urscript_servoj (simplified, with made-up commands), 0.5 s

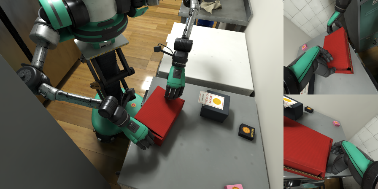R joints 67 44 -68 88 62 -48 28, 609 -123 50, 0 22 -98, 95 31 7, 56, tips 15 11 125, 21 82 125, 4 82 125, -12 83 122, -28 84 109. L joints 109 45 -111 102 94 -42 16, 518 75 112, -10 -5 -99, -74 67 4, 26, tips 15 -27 124, 21 -67 126, 4 -67 125, -12 -68 122, -28 -70 109. Torso joints 269. Base. Camera 846 -299 720, -50 35 -79, 57 82 0
right: servoj([1.1614, 0.7612, -1.1810, 1.5348, 1.0872, -0.8427, 0.4907])
right: rq_move(107)
right: set_thumb([0.015, 0.011, 0.125])
right: set_index([0.021, 0.082, 0.125])
right: set_middle([0.004, 0.082, 0.125])
right: set_ring([-0.012, 0.083, 0.122])
right: set_little([-0.028, 0.084, 0.109])
left: servoj([1.8981, 0.7914, -1.9385, 1.7836, 1.6331, -0.7282, 0.2814])
left: rq_move(186)
left: set_thumb([0.015, -0.027, 0.124])
left: set_index([0.021, -0.067, 0.126])
left: set_middle([0.004, -0.067, 0.125])
left: set_ring([-0.012, -0.068, 0.122])
left: set_little([-0.028, -0.070, 0.109])
set_torso([0.269])
set_base([0.000, 0.000, 0.0000])

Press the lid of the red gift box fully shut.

right: set_middle([0.004, 0.081, 0.126])
right: set_little([-0.028, 0.085, 0.109])
left: servoj([1.9060, 0.7820, -1.9692, 1.8364, 1.5215, -0.7044, 0.4475])
left: set_thumb([0.015, -0.026, 0.124])
left: set_index([0.022, -0.067, 0.125])
left: set_ring([-0.013, -0.068, 0.122])
set_base([0.000, 0.000, -0.0003])
